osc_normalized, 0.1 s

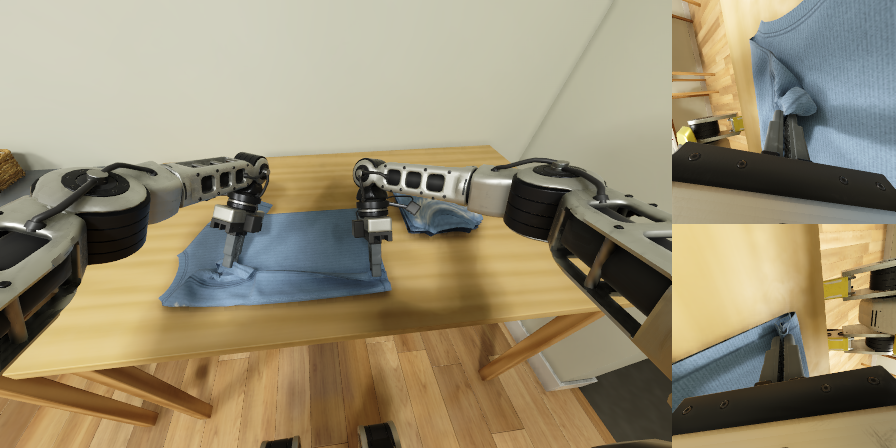R 414 -134 808, -61 1 -79, -79 1 61, 4. L 468 182 820, -59 32 -74, 65 -35 -67, 4. Base. Head -7 45. Camera 121 -10 1253, 71 -9 -70, -12 -99 0

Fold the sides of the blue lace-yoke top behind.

[0.000, 0.000, 0.000, 0.000, 0.000, 0.000, 1.00, 0.007, -0.002, -0.023, 0.001, 0.005, -0.017, 0.89, 0.000, 0.000, 0.000, 0.000, 0.000]
